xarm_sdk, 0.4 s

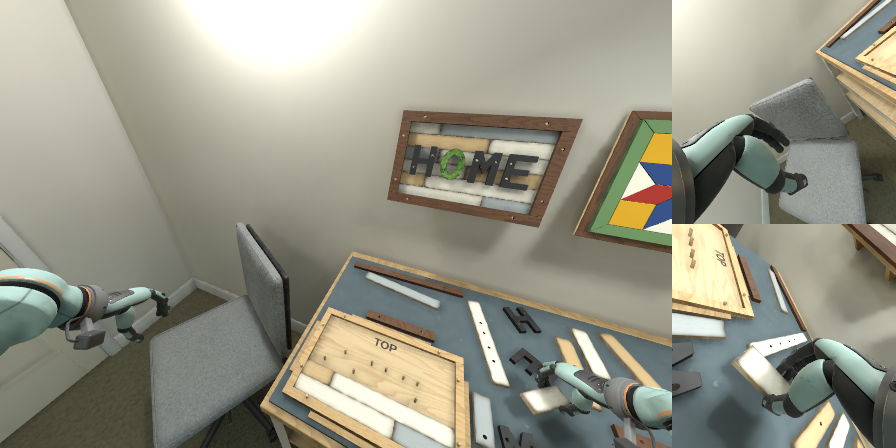R 339 -443 74, 4 -1 -100, 98 20 4, 30, tips 13 16 104, 18 58 105, 3 58 105. L 411 368 206, 0 0 -100, -98 17 0, 42, tips 13 -12 105, 18 -67 105, 4 -67 105. Base. Head 0 27. Camera 134 0 620, 84 0 -54, 0 -100 0
right.set_servo_cartesian([339.0, -443.2, 74.5, 177.9, 1.1, 101.4])
right.set_gripper_position(312)
right.move_thumb(13.0, 15.5, 104.1)
right.move_index(17.8, 57.6, 105.4)
right.move_middle(3.1, 57.7, 104.9)
left.set_servo_cartesian([410.6, 368.1, 206.3, 179.9, 0.1, -100.0])
left.set_gripper_position(443)
left.move_thumb(12.7, -11.9, 104.5)
left.move_index(17.5, -66.5, 104.9)
left.move_middle(3.6, -66.6, 105.0)
base.move(0.0, 0.0, 0.0)
head.move(-0.1, 27.2)

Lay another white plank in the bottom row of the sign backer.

right.set_servo_cartesian([375.9, -359.9, 74.2, 175.8, 2.0, 93.8])
right.set_gripper_position(153)
right.move_thumb(13.5, 28.6, 101.4)
right.move_index(16.9, 48.5, 102.9)
right.move_middle(3.3, 54.1, 103.8)
left.set_servo_cartesian([410.6, 367.7, 206.2, 179.9, 0.0, -100.0])
left.set_gripper_position(444)
left.move_thumb(12.6, -12.1, 104.5)
left.move_index(17.5, -66.6, 104.8)
left.move_middle(3.6, -66.4, 105.0)
head.move(0.0, 27.3)
